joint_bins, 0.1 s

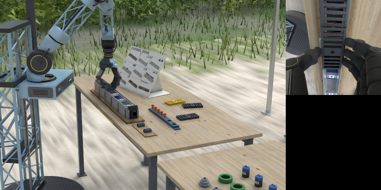R joints -12 37 51 127 -48 39 68, 345 409 102, -2 -1 -100, 86 51 -2, 51, tips 0 -40 176, 30 34 178, 0 34 178, -30 34 178. Torso joints 502. Base. Camera 989 -2410 925, -14 94 -30, 99 15 0

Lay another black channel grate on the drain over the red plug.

126 126 125 130 124 123 133 60 128 128 128 128 128 128 128 128 128 128 128 128 128 128 128 128
